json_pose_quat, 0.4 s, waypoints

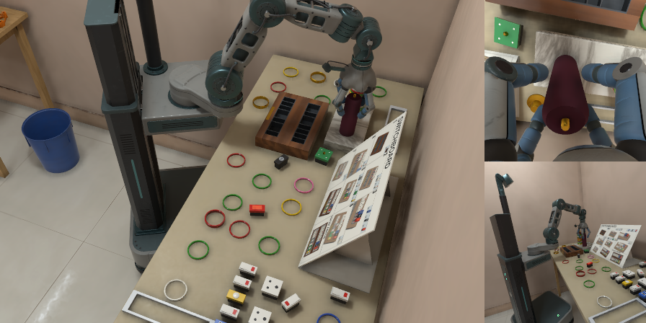R 560 -194 146, 0 0 -100, 90 44 0, 64, tips 0 -41 157, 41 0 157, 0 42 157, -41 0 157. Base. Camera 83 -1279 1134, 8 67 -74, 99 -12 0
{"arm": {"position": [0.560, -0.194, 0.146], "rotation": [0.001, 0.531, 0.847, 0.000], "gripper": 0.064, "thumb": [0.000, -0.041, 0.157], "index": [0.041, 0.000, 0.157], "middle": [0.000, 0.042, 0.157], "ring": [-0.041, 0.000, 0.157]}, "base": [0.000, 0.000, 0.000]}

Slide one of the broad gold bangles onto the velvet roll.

{"arm": {"position": [0.560, -0.194, 0.172], "gripper": 0.065, "thumb": [0.000, -0.042, 0.157], "index": [0.042, 0.000, 0.157], "ring": [-0.042, 0.000, 0.157]}}
